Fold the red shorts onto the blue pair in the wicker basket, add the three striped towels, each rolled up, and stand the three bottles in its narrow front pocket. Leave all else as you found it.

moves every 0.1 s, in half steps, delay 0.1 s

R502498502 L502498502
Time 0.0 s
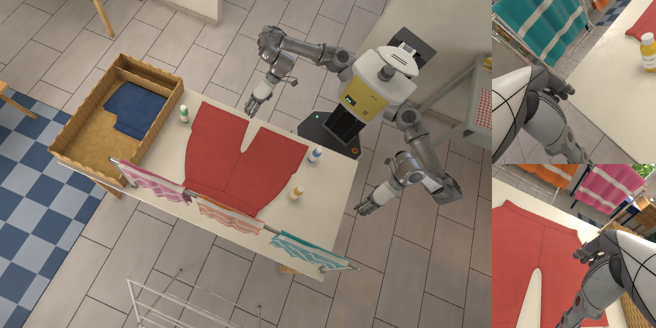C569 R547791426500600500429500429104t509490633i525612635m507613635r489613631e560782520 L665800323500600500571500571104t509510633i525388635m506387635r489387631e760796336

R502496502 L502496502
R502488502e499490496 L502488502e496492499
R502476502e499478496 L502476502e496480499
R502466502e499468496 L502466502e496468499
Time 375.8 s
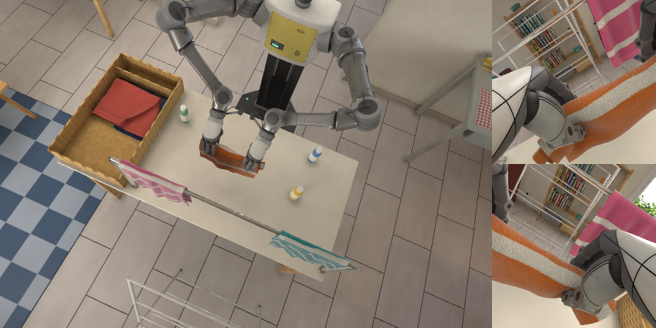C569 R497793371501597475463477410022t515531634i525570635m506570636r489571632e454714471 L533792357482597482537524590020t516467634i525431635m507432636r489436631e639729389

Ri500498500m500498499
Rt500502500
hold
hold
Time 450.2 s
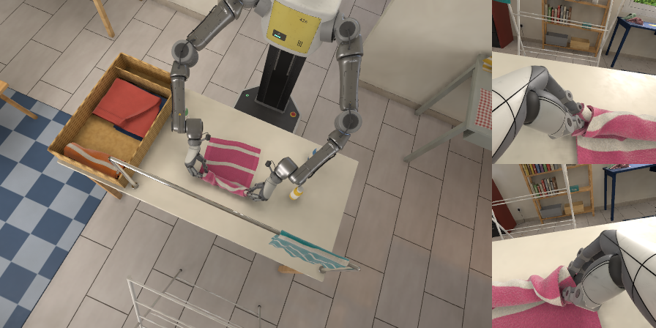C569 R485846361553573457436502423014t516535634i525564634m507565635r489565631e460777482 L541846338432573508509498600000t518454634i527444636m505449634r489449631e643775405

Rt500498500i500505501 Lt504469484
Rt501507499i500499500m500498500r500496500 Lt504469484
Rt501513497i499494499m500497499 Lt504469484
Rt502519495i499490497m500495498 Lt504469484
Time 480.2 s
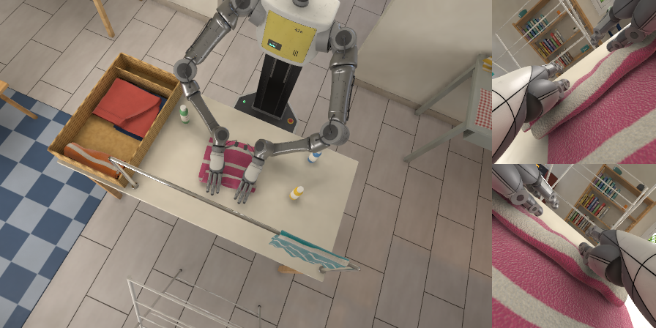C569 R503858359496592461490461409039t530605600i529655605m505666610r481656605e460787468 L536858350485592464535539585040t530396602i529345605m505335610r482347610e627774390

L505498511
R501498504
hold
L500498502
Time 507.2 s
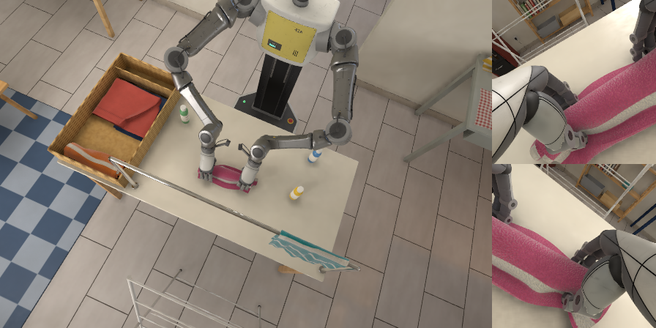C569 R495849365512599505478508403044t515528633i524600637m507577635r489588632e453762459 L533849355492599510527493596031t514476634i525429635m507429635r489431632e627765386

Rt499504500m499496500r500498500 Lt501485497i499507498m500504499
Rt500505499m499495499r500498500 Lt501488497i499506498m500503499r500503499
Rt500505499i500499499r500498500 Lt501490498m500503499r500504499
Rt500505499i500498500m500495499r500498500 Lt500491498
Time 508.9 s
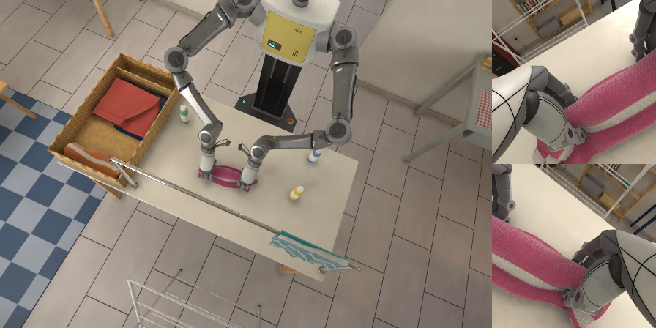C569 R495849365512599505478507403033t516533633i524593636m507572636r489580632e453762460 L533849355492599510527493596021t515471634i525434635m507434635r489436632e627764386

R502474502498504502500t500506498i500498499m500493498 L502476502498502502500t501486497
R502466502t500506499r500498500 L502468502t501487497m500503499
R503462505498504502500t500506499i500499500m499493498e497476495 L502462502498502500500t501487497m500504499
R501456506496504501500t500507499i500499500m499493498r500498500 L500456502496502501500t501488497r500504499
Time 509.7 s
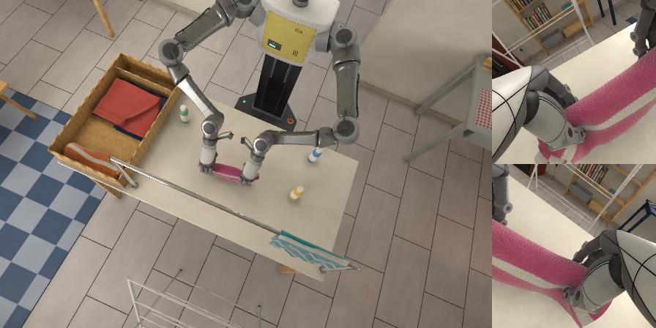C569 R495830366509599496472499404027t516536633i524589635m507570637r489575632e448753463 L532831355489599502530501595019t515470635i525436635m507435635r488438633e632754384

R505432509490506503500t500507498r500499500 L502432500492504503500t501492498
R503432508492504503500t500507498i500499500e489470505 L502432500492504503500i499503499e509462495
R503434508492504503500t500507498e492464503 L502432502490504503500t501493499m500502500
R505434509492506503500t500507498m500491497 L501434504490504503500
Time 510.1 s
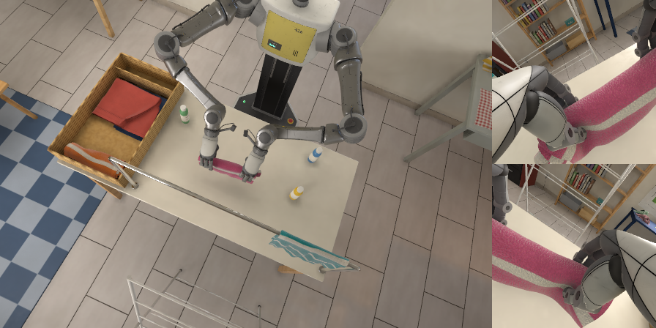C569 R496816368507599488469491405026t516536633i524588636m507570637r489575632e444747465 L533816355487599495533509594019t515470635i525435636m506435635r488439632e635746383

R505434509491506505500t500507499 L501434504492504503500i500504499
R505438511489506505500t500507499 L502436502492504503500r500503499
R505436509489506505500t500507499i500499500m499491497r500499500 L502438502489506505500t501494499e512470500
R503442507492506503500t500508498i500498500m499490497r500498500 L501442504491506505500i500503499e510470499
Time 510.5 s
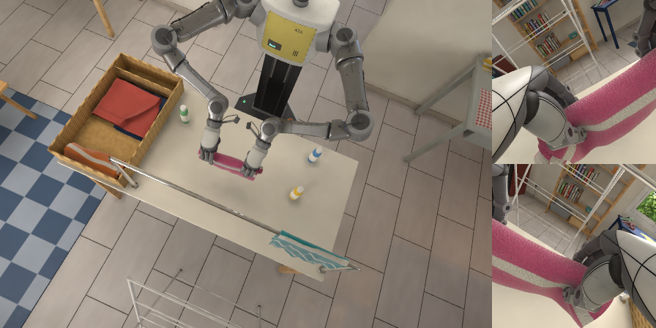C569 R496801369503598480465482408026t516537633i524588636m507570637r489575632e443741467 L533802354484598488536517592019t515470635i525435636m506435636r488440632e638740383

R503456507493506503500t500508498 L501454504493504503500t501495499
R503472505t500508498r500498500 L502472502496502501500
R502486502t500509498i500499500m499489496 L502486502
Rt500509498 Lt501495499
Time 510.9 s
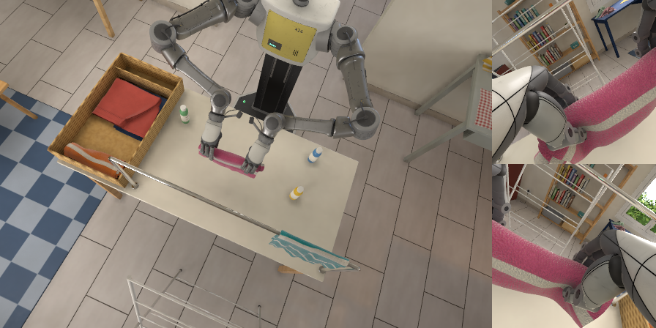C569 R497795369502597477462479410024t516537633i524586636m507569638r489573632e442739467 L533795355482597485537520590020t515471635i525435636m506435636r488440632e640736383

Rt501509498i500499500r500499500
Rt501510497m500489496r500498500
Rt501510497i500498500m500488496
Rt501510497 Lt501495499
R502498502t501510498
Rt501510498
Rt501511497m499488496r500498500
Rt501511497i500498500m499487496
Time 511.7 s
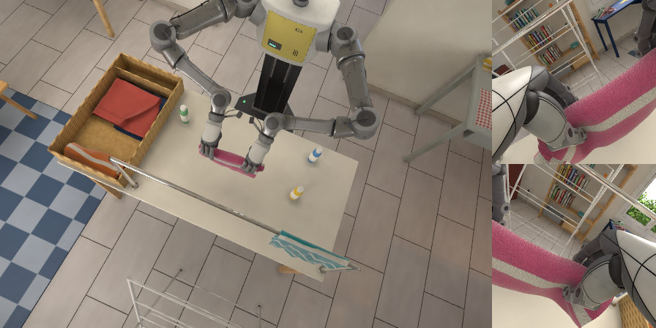C569 R497795369502597477463479410022t516537634i524583636m507568639r489570632e442738467 L533795355483597485537520590020t515472635i525435636m506435636r488440632e640736383

Rt501511496
Rt501512496r499498499 Lt501494499 B500497500
Rt501512497m500486495 B500491500
Rt501513497 L498498502498500500500 B500483500
Rt501513497 B500476500
Rt501513496i500499499r500498500 B500469500
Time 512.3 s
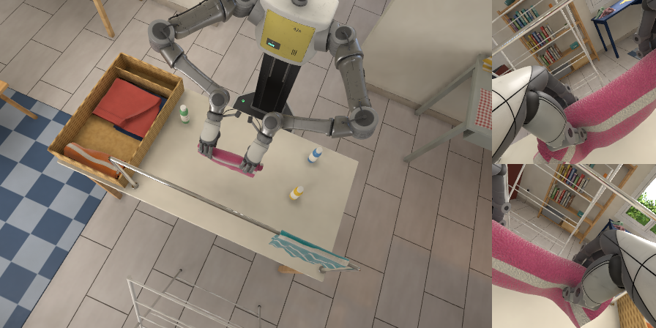C569 R493795371501597477463479410021t516537635i524582636m508568639r488569631e436739470 L528795356482597485537521590020t515471635i525435636m506435636r488440632e633736385

R495498505498500500500t501513496 B500463500
Rt501512497 B500457500
Rt501511497r500498500 B500451499
Rt501511497 B500446499
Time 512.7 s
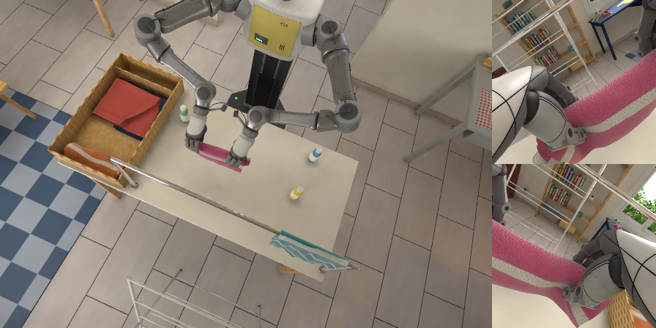C569 R476795378501597477463479410021t516537635i524581635m508568639r488568632e419739477 L512795363482597485537521590020t515471635i525435636m506435636r488440632e616736392

Rt501511497i501501500 B500442500
Rt501510497 B500438500
Rt501510497 B500435499
Rt501510497 B500433499
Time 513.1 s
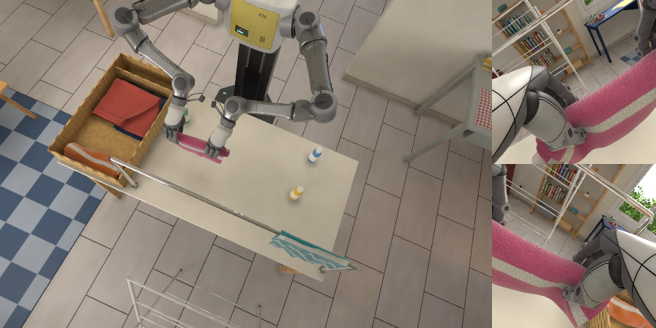C569 R451795388501597477462479410021t516537635i525582635m508567639r488568632e394739488 L487795373483597485538521590020t515471635i525435636m506435636r488440632e591736402

Rt501511497 B500430500
Rt501512497 B500429500
Rt501512497 B500429499
Rt501512497 B501430499
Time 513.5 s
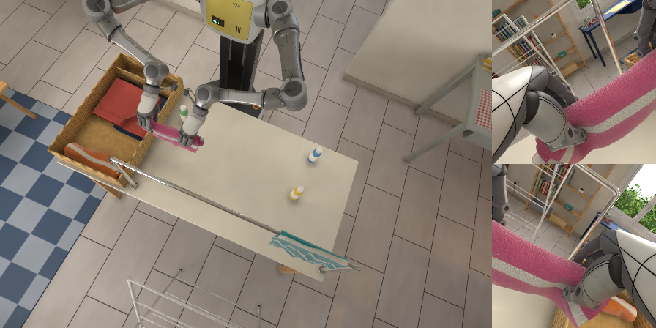C569 R422795400501597477462479410021t516537635i525582635m508567639r488568632e365739500 L458795385483597485538521590020t515471635i525435636m506435636r488440632e562736414

Rt501511497 B501431500
Rt501510497 B500433500
Rt501510497 B500436499
Rt501509497 B500439499
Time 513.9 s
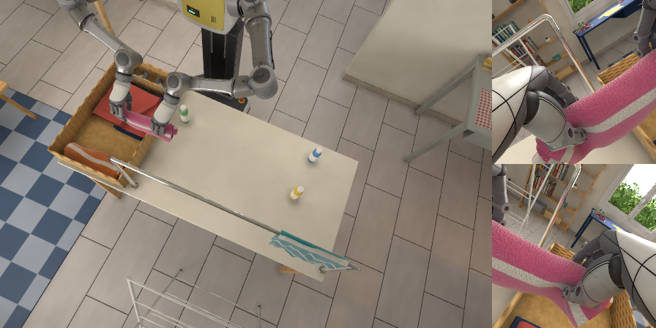C569 R394795411502597477462479410022t516537635i525582635m508567639r488568632e337739511 L429796396483597485538521590020t515471635i525435636m506435636r488440632e534736425

Rt501510497m499487495 B500443500
Rt501511497 B500448500
Rt501513497m499487495 L506498501 B500453500
Rt501513497i500499501 B500459500
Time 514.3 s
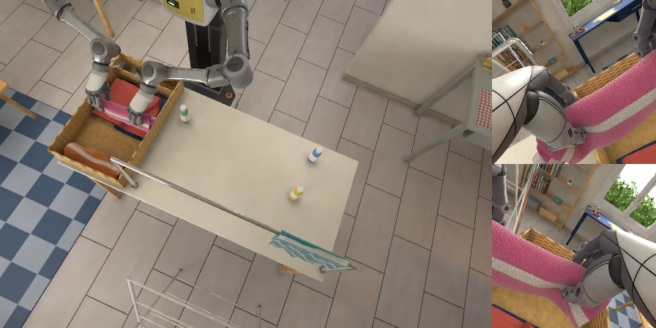C569 R371795421502597476462479410022t516536635i525582635m508567639r488568632e315739520 L406795406483597485538521590020t515471635i525435636m506435636r488440632e512736434

Rt501513497 B500465499
Rt501511497 B500472499
Rt501510497i500501500r500497499 B500479500
Rt501508498 B500485500
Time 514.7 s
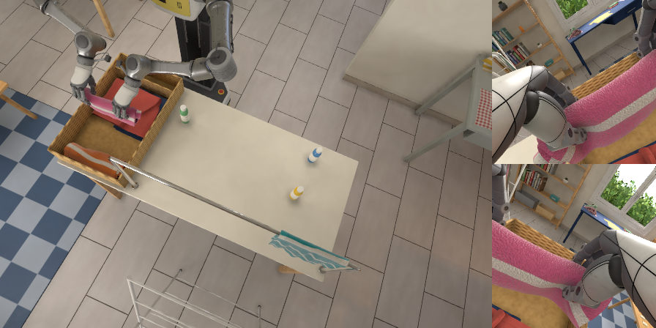C569 R357795427502597476462479410021t516537635i525581636m508567639r488568632e303739525 L393795412483597485538521590020t515471635i525435636m506435636r488440632e500736439

Rt501507498i500502499m499487495 B500492500
Ri500502500m499487496
Rt501506499m499488496
Rt501508498
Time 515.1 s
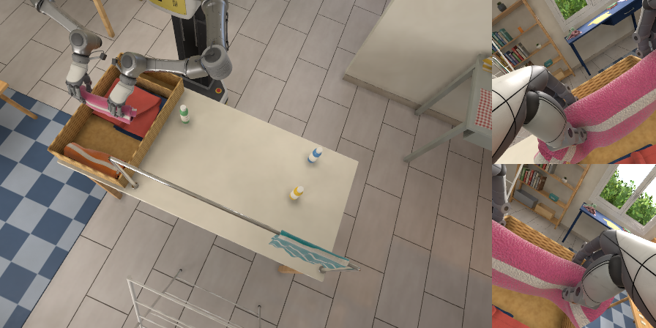C569 R355795428502597477462479410023t516535635i525583635m507566640r488566632e301739526 L391795413483597485538521590020t515471635i525435636m506435636r488440632e498736440

Rt501509498m499488495
Rt501509498
R500498502t501508498
Rm500489495
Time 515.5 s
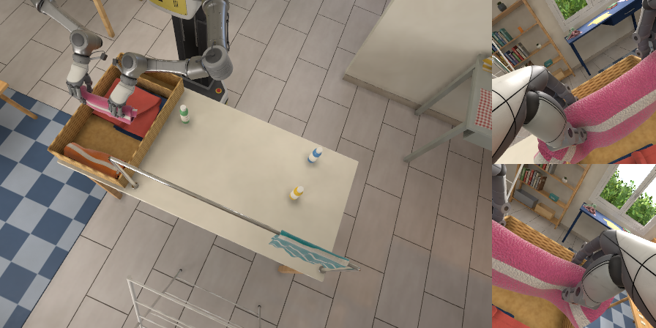C569 R355795428501597477462479410024t516535635i525584635m507566640r488566631e301739526 L391795413483597485538521590020t515471635i525435636m506435636r488440632e498736440

hold
hold
R502500502 L502500502
R499510496t501509498 L499510496
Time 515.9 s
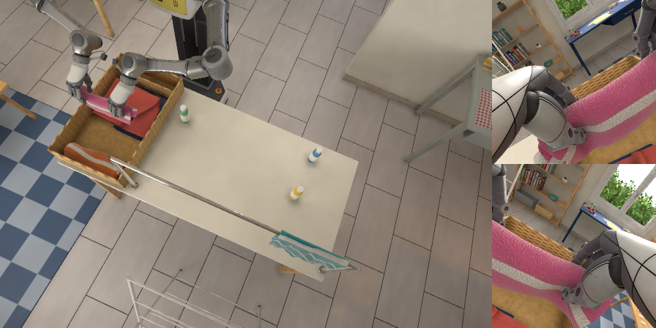C569 R355795428501597477462479410024t516535635i525584635m507566639r488566631e301739526 L391795413483597485538521590020t515471635i525435636m506435636r488440632e498736440

R496524487 L496524487
R495540479 L495540479
R493552475498498502500 L495550475498500502500
R493554477e514542488 L495552477e486540502
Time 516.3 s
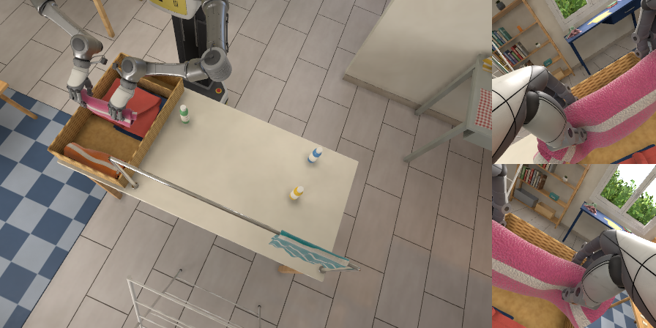C569 R354802424501597477462479410024t516535635i525584635m507566639r488566631e303745524 L390802409483597485538521590020t515471635i525435636m506435636r488440632e496743440

R495554481e514538488 L495554481498498502500e483540504
R496554485496500501500e514540490 L496554485e485544506
R495558491e513544494 L497556492498500502500e487546506
R497558493496500501500e513546496 L499556492495500503500e489542507
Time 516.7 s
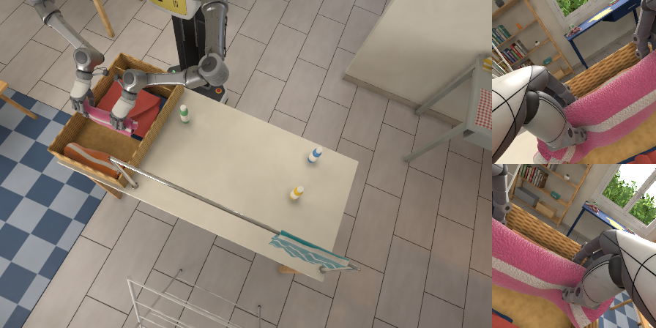C569 R352815419501597476463478410024t516535635i525584635m507566639r488566631e306753522 L388815404482597484537522590020t515471635i525435636m506435636r488440632e494751441

R497558495496500501500e514548498 L499558494
R497556495e514546500 L499556496498500502500
R499552496496500501500e516544498 L499552496496500501500
R497544493e517538496 L499546494
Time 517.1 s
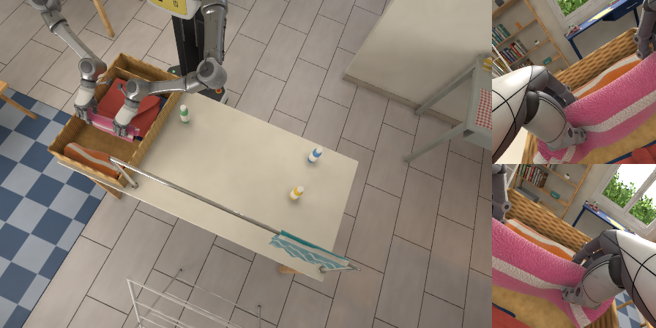C569 R351828417500597474463476410024t516535635i525584635m507566639r488566631e309763522 L387828403481597482537524590020t515471635i525435636m506435636r488440632e492760442

R497536492496500501500e515528496 L497536492498500502500
R494530487e515526496 L496528487498500502500
R494522483e517522492 L492522483
R493518481498500502500e518518490 L493518481498500502500
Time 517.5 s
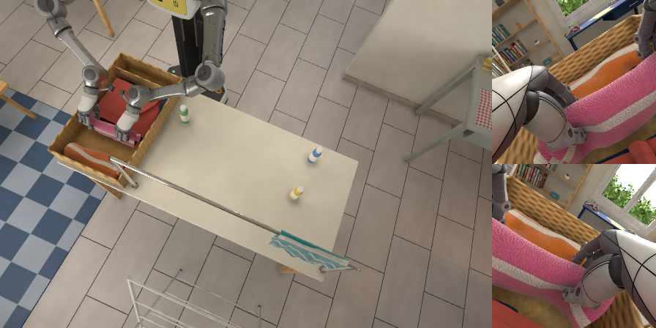C569 R350836414500596472463474411024t516535635i525584635m507566639r488566631e312768521 L386836399481596480537526589020t515471635i525435636m506435636r488440632e489765444

R491516479496500501500e518516488 L493514479496500501500
R491514479 L491514479
R491512479 L491512479
R491512479 L491512477
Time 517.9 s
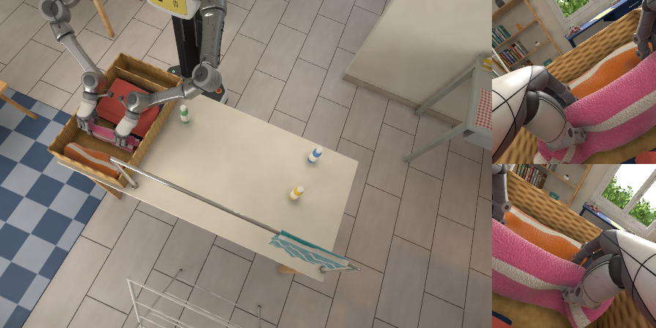C569 R348840409499596471463473411024t516535635i525584635m507566639r488566631e315770519 L384840394480596479537527589020t515471635i525435636m506435636r488440632e485768445

R491510479 L491510477
R491508479 L493510479
R491508479 L493508481
R491508479 L493508481
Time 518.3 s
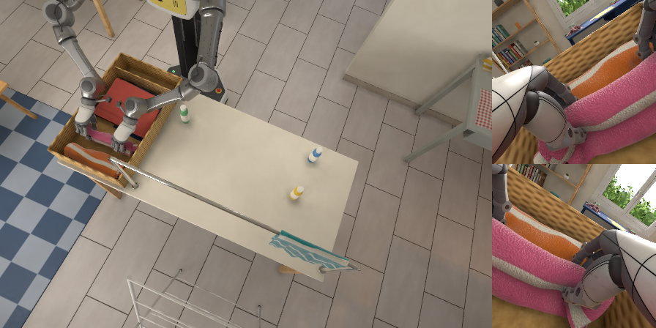C569 R346843404499596471463473411024t516535635i525584635m507566639r488566631e318772516 L382843389480596479537527589020t515471635i525435636m506435636r488440632e481770446

R491508480 L493508479
R493506481 L493508481
R492506483 L493506481
R494504485 L496504485
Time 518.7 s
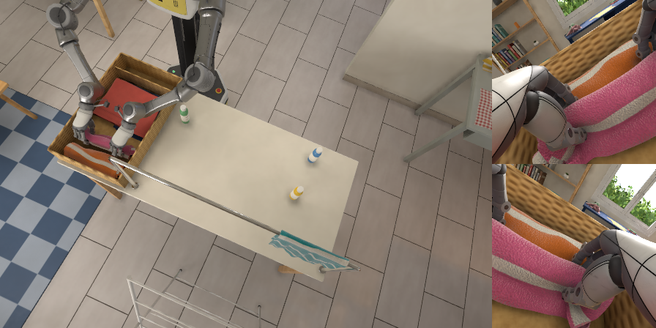C569 R344845399499596471463473411024t516535635i525584635m507566639r488566631e322774514 L380845384480596479537527589020t515471635i525435636m506435636r488440632e477772447

R495504489 L497504492
L499502494
L500502498t501494499
R500500502
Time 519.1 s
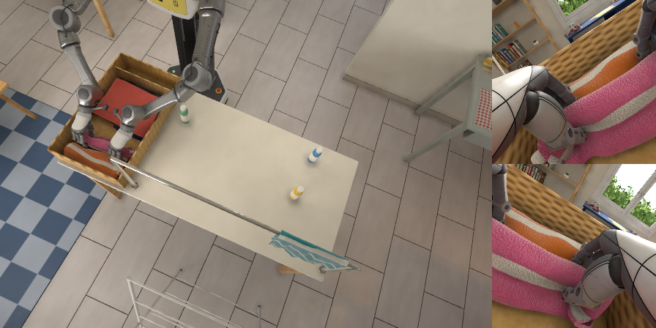C569 R343846397499596471463472411024t516535635i525584635m507566639r488566631e324775513 L379846382480596479537527589020t515471635i525435636m506435636r488440632e475772447

hold
Ri500499500
R498498500t501506498i500496500m499492496r501500500 Li499501499m500500499r500499499
Rt500501499i500490500m499498496r500502500 L500500500t501495500i499499500m500498500r500495499
R498496498t499495499i500490500m499507498r500506500e507496491 L500498500500502502500t500499500i499494500m500494500r500489499
Rt500498499i500489500m499502496r500502500e507496491 Lt501497500i500498500m500497500r500493500
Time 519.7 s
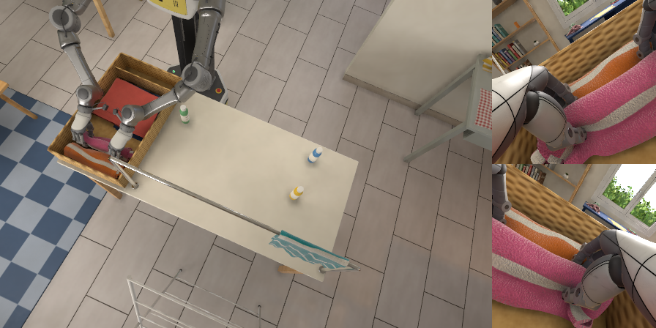C569 R343846397499596471463472411023t516534635i525577636m507568638r489568632e324774513 L379846382480596479537527589022t515470635i525432636m506433636r488436631e476773447

R500494500t499496500i500497500m500503497r500505500 L502498500t500500499i500496499m500495499r501491500
Rt500498500i500497500m500500497r500502500 L502496500t500498499i500500499m500499499r500498500
R500494502t499495499i500503499m500504498r500505500 L500494500t500501499i500497499m501496499r500497500
R500494500t500498499i500500499m500502499r500501500 L500494500m500499500
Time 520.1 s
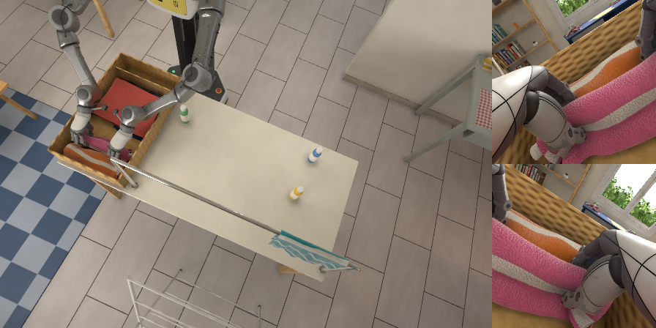C569 R342845396499596471463472411028t515528635i525572636m506572635r488573632e323773512 L379845381479596479537528589027t515470634i525428635m506428635r489427631e476772447

R500494500t499496499i499504499m500505499r500503500 L500494500t499505499i500495500m500496500r500496500
R502494500t499496500i499504500m500503501r500503500 L502492500m500499500r500498500
R503492505t499493500i500507501m500505502r500506500 L504492503t499507500i500496500m500496500r500495500e492492497
R503492507t499496500i500504500r500504500 L503492507i500498500r500497500
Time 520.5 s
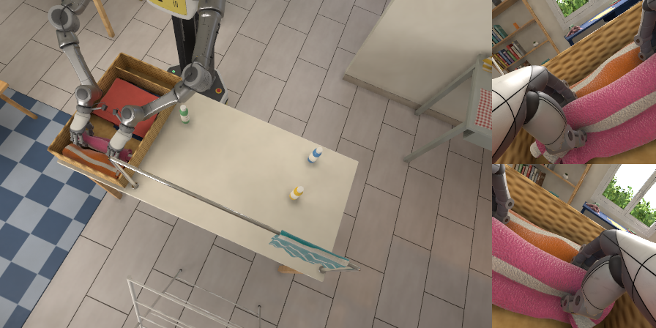C569 R342844396499596471463472411038t514523634i524577635m506578634r488577632e323773512 L379844381479595479537528589036t514475633i525423635m507424635r488424631e476771447

R503492507t499496500i500505500m500505500r500506500 L503492508t499505500i500496500m500494500r500494500
R503492507t500500501i500501500m500502500r500502500 L503492508t500501500i500498500m500497500r500497500
R503492507t500498500i500504500m500504500r500504500 L503494507t499503500i500495500m500495500r500495500
R503492508t500499500i500502500m500502500r500502500 L501492506t500501500i500498500m500498500r500498500
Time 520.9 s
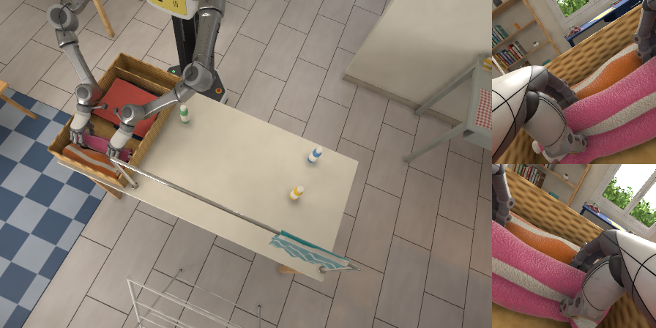C569 R343843397499596470463472411047t513519634i525582635m506582635r488582632e322772513 L379843382479595479537528589045t514480634i525419635m507419635r488418631e477770446

R503494508t499496500i500505500m500505500r500505500 L503492508t499504500i500495500m500495500r500495500
R503494507t499494500i500506500m500506500r500507500 L503492507t499507500i500493500m500493500r500493500
R501490504500500498500 L503490505500500498500
R502484502502500498500i500503500 L502486502
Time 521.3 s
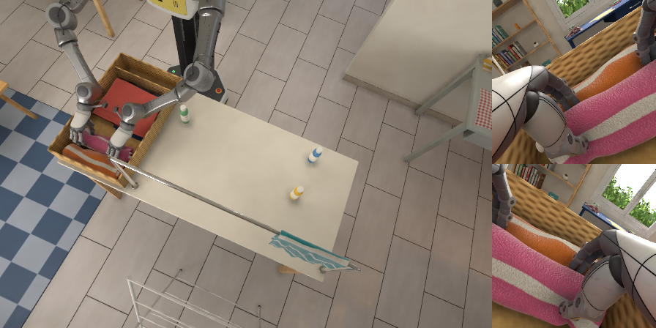C569 R343842398499596470463472411058t513514634i525588635m507588635r488589632e321771514 L379842383479596479537528589058t513486634i525412635m507412635r488412632e478769446

R502478502 L500478502502500498500
R500470502502500498500 L502470500504500499500
R500464502504500499500 L502464502
R502460502504500499500t500503500i500498500m500498500r500498500e496462487 L500460502504500499500t500497500i500502500m500502500r500502500
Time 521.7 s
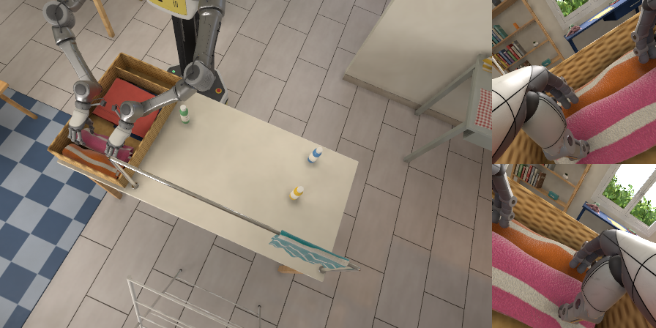C569 R343837398500596472463474411061t512512634i525589635m507590635r488591632e319767513 L380837383480596481537526589062t512488634i525410635m507410635r488410631e479765444

R503454505506500499500t500502500i500499500m500499500r500495500 L503456505507500497500t500498500i500501500m500501500r500504500
R503450508510500497500t500506500i500497500m500498500 L505450509509500495500t500494500i500503500m500501500e498448488
R506446517513500496500t500501500i500499500r500499500 L508444517511500495500t500499500i500502500m500501500r500501500e498438486
R507440523513500494500t500502500i500499500r500498500 L511438522513500496500t500497500i500505500m500505500r500502500e508438489
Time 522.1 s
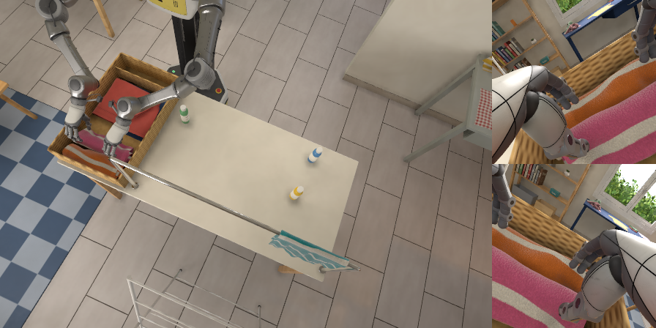C569 R344827399502597478462480409056t513516634i525587635m507588635r488586632e316755512 L380828384482597486538520590057t513484634i525412635m507411635r488413631e480753441

R508436527513500494500t500506500i500496500m500497500r500495500 L514438526513500494500t501496500i500505500r500505500
R508436529513500496500t500502500i500497500m500497500r500496500 L516436527513500494500i500505500m500505500
R508438531511500493500t501504500i500495500m500495500r500496500 L516436527512500498500t501496500i500504500m500505500r500504500
R508436531510500489500t500499500i500499500m500498500 L518438527514500500500t500498500i500501500m500501500
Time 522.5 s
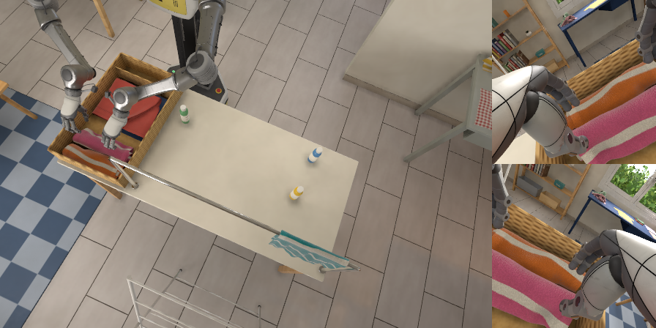C569 R345814405506599486462490408049t513519634i525584635m506585635r488583632e311743514 L383814390485599495538511592047t513481634i525418635m507417635r488418632e485741439

R505436535508500489500t500505500i500498500e482448516 L522438527514500502500t500493500i500504500m500502500e525446497
R503436537507498491500t500501500m500499500e481448520 L522438527512502502500t500499500i500501500
R503448533507498491500t500502500i500498500 L521448525510502501500t500498500i500502500m500502500
R503462523505500493500t500506499i500495500m500496500 L516460518508500501500t500503500i500499500
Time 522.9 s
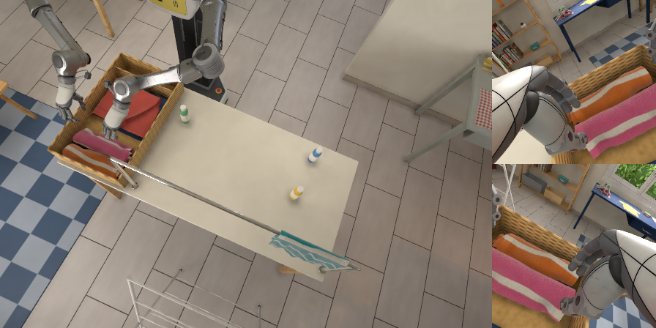C569 R347801413514599492462497408044t514522634i525582635m506583635r488581632e306733519 L388801396484599503539503592040t514477634i525421635m506419635r488419632e492730439

R502480512t500499500i500499500m500498500 L509480509
Rt500498500
hold
Rt500499500
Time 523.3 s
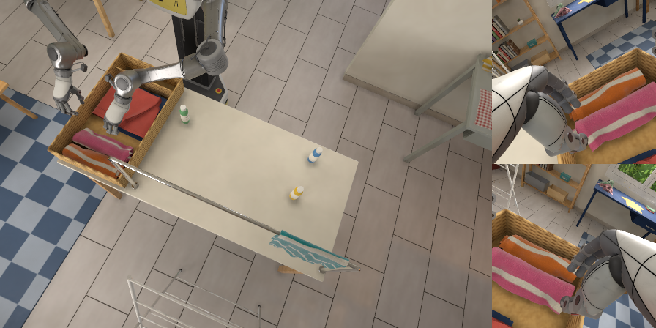C569 R347798415516598493461500408042t514522634i525580635m506580635r488581632e306731520 L389798398484598506539501592043t514479634i525420635m506420635r488419632e493729440

R502496502
R502488502e505488495 L501488504e492494499
R502474502e505474495 L502474502502500500500e492478499
R502460502e505464495 L502460502m500499500e492464499
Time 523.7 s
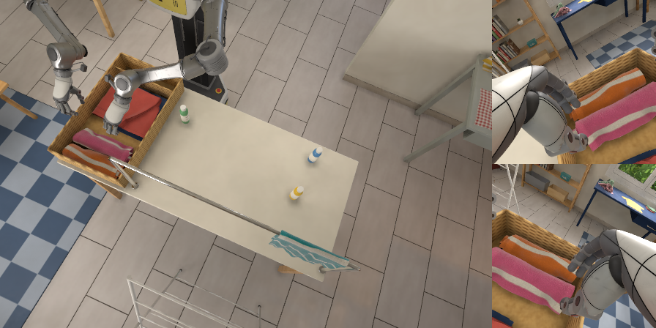C569 R347796415516598493461500408043t514521634i525581635m506580635r488581632e306728520 L389796398484598506539500592043t514479634i525420635m506420635r488419632e493726440

R501450504e505456495 L502450502500500500500e494456499
R501442504e505450495 L502442502e494452499
R502440502e505452495 L502442502e494452499
R500446500e505456495 L502446502e494454499
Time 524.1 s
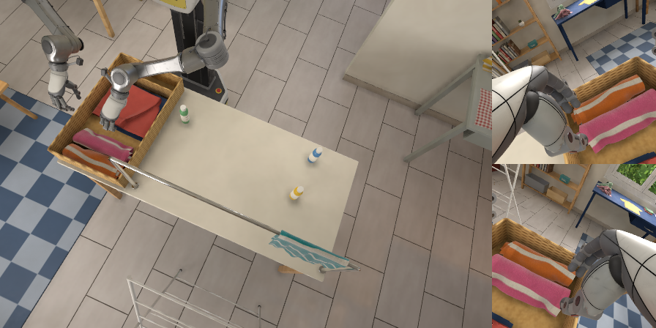C569 R347785415516598493461500408043t514521634i525581635m506580635r488581632e306716520 L389785398484598507539500592043t514479634i525420635m507419635r488419632e493715440

R500456502e505460495 L502454502e494460499
R502460502e505462495 L502458502e492462499
R502466502e505466493 L502466502e492468499
R502478502e505478493 L502480502e492480499
